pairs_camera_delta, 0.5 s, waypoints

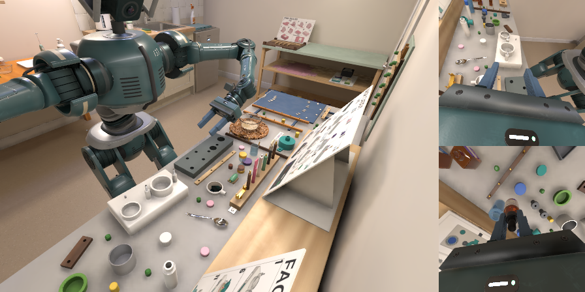R -309 320 301, -2 81 59, -37 -55 74, 22. L -43 -62 780, -68 71 -21, -65 -44 62, 54. Base. Camera 605, 4 -81 -59

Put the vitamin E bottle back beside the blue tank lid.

R: position x=+0 y=+49 z=+36 rotation rx=+0.3 ry=-0.2 rz=+0.3 grip=-22 | L: position x=+0 y=+0 z=+0 | base forward=+0 left=+0 turn_left=+0.0
